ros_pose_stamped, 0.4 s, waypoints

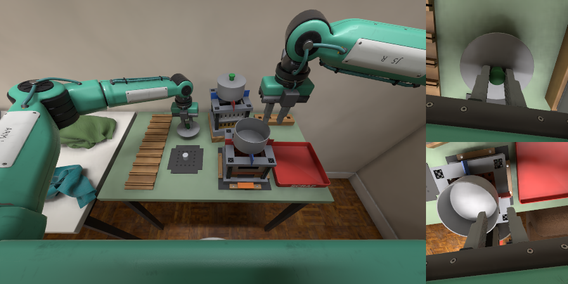R 475 -176 269, 0 0 -100, 1 -100 0, 30. L 670 120 52, 0 0 -100, -2 -100 0, 22. Base. Head 0 50. Camera 133 -1 576, 64 0 -77, 0 -100 0
right_pose: {position: {x: 0.4748, y: -0.1764, z: 0.2686}, orientation: {x: -1.000, y: -0.004, z: -0.002, w: 0.000}}
right_gripper: {position: 0.0302}
left_pose: {position: {x: 0.6704, y: 0.1198, z: 0.0525}, orientation: {x: -1.000, y: 0.008, z: -0.001, w: 0.002}}
left_gripper: {position: 0.0221}
base: {forward: 0.0000, left: 0.0000, turn_left: 0.000}
head: {pan: -0.001, tilt: 0.874}

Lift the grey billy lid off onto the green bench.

right_pose: {position: {x: 0.4729, y: -0.1773, z: 0.2609}, orientation: {x: -1.000, y: 0.000, z: 0.001, w: 0.000}}
left_pose: {position: {x: 0.6703, y: 0.1183, z: 0.0459}, orientation: {x: -1.000, y: 0.008, z: 0.000, w: 0.005}}
left_gripper: {position: 0.0001}
base: {forward: 0.0001, left: -0.0001, turn_left: 0.000}
